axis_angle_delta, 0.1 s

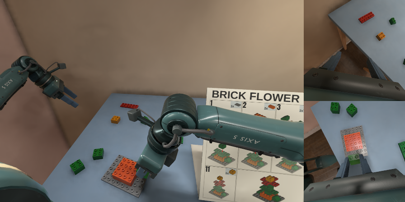R 314 150 78, -2 36 -93, 100 4 -1, 30. L 472 589 94, 43 -34 -84, -61 -79 0, 78. Base. Head 24 31. Camera 111 37 427, 78 35 -52, 41 -91 0

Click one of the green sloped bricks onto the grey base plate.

right position: 0.1 0.5 -1.2; rotation: 0.47 -0.23 -0.85 0.8; gripper: 0.1
left position: 0.0 0.0 0.0
